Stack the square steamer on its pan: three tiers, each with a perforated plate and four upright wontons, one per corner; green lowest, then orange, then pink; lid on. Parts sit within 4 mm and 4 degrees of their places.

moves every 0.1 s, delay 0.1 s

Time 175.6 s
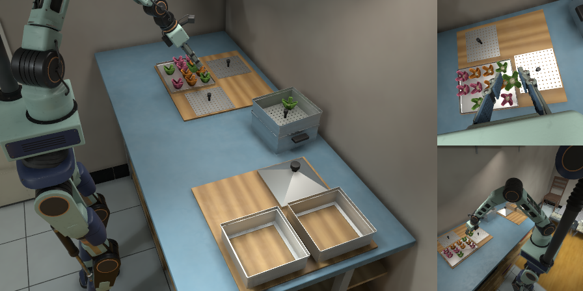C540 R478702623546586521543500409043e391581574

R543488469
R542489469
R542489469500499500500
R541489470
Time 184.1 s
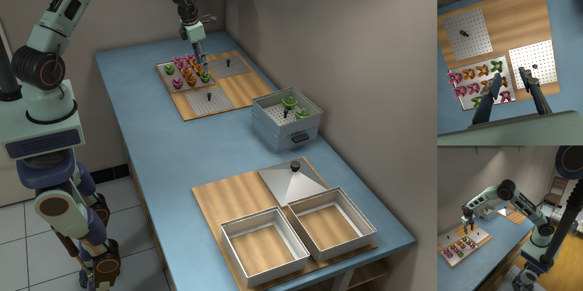C540 R480706626520598508538500408050e410589572

R457511534498501504500
R458511533498500504500
R458512534499500504500
R459514533499501503500
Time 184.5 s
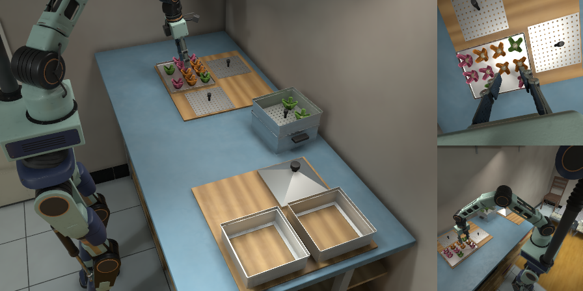C540 R461711641515599505537499407050e403594581

R463516529499501503500
R475516519
R488514510500500501500
R496509504
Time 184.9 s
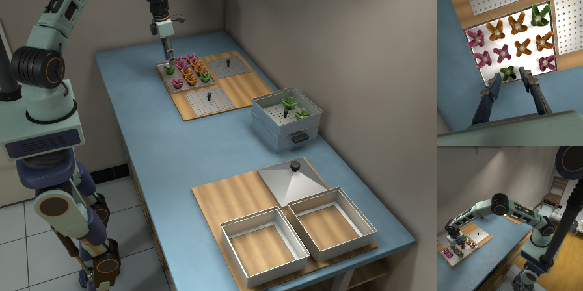C540 R446717654511599503536499407050e397601588

hold
hold
hold
hold
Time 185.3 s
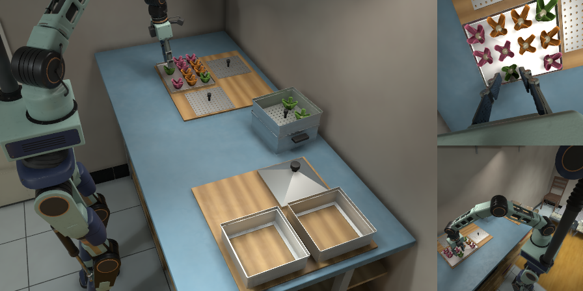C540 R445720655511599503536499407050e397603589

R500504499
R499507499
R499510500500500501500
R500510500
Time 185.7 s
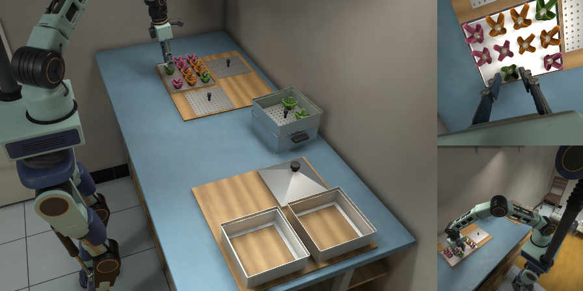C540 R445721654511599503536499407050e397603589

R501508500
R500504500
hold
hold
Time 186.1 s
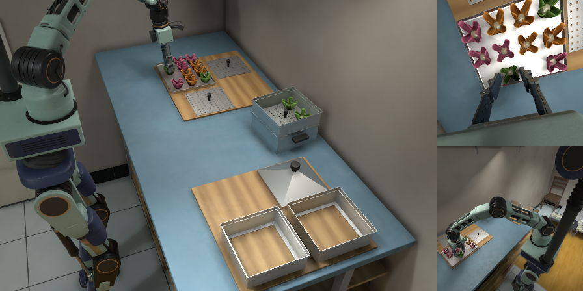C540 R445724655510599503536500407050e398605590

R500500500500500500489
hold
hold
hold
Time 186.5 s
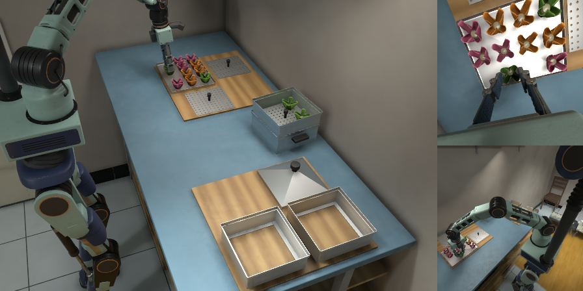C540 R445725654510599503536500407042e398605590

hold
R500500500500500500497
R500500500500500500497
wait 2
R500492500
R501482499
R505469494
